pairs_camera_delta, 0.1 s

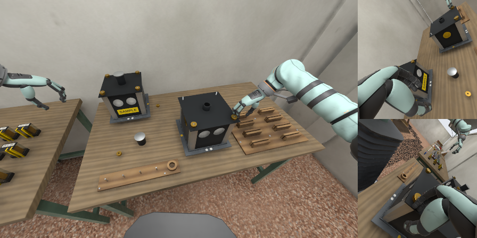R 274 -19 554, 0 67 74, -99 9 -8, 30, tips 13 16 104, 17 57 105, 4 62 105. L -409 -54 420, 0 67 74, -60 60 -54, 36, tips 13 -15 105, 18 -63 106, 3 -64 105. Base. Head 2 42. Camera 1395, 0 -67 -74

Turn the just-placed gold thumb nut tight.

R: position x=+1 y=+16 z=-12 rotation rx=-0.1 ry=-0.1 rz=-0.2 grip=+1 thumb thumb_x=+0 thumb_y=+0 thumb_z=+0 index index_x=+2 index_y=+2 index_z=+0 middle middle_x=+0 middle_y=+0 middle_z=+0 | L: position x=+0 y=+0 z=-1 grip=+1 thumb thumb_x=+0 thumb_y=+0 thumb_z=+0 index index_x=+0 index_y=+0 index_z=+0 middle middle_x=+0 middle_y=+0 middle_z=+0 | base forward=+0 left=+0 turn_left=+0.0 | head pan=+0.1 tilt=+0.0
